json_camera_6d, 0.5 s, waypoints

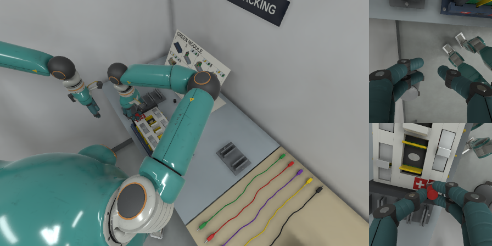R -214 -40 766, 3 54 84, -61 68 -41, 6, tips 0 -12 145, 12 11 147, -12 11 146. L -384 -48 732, 2 54 84, 60 67 -44, 20, tips 0 19 146, 12 -18 147, -12 -18 146. Base. Camera 770, -2 -54 -84
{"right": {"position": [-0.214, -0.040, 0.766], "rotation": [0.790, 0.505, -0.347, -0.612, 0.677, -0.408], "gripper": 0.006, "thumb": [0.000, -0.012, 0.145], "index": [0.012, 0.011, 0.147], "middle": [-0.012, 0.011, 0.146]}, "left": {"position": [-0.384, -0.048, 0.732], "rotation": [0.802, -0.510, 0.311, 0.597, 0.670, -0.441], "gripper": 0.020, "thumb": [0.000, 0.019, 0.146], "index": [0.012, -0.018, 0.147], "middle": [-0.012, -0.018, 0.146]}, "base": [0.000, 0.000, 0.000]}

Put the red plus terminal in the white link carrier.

{"right": {"position": [-0.218, -0.033, 0.774], "rotation": [0.770, 0.532, -0.354, -0.638, 0.656, -0.403], "gripper": 0.000, "thumb": [0.000, -0.004, 0.142], "index": [0.012, 0.004, 0.145], "middle": [-0.012, 0.006, 0.144]}, "left": {"position": [-0.384, -0.048, 0.731], "rotation": [0.802, -0.510, 0.311, 0.597, 0.670, -0.441], "gripper": 0.019, "thumb": [0.000, 0.019, 0.146], "index": [0.012, -0.018, 0.146], "middle": [-0.012, -0.018, 0.146]}, "base": [0.000, 0.000, 0.000]}
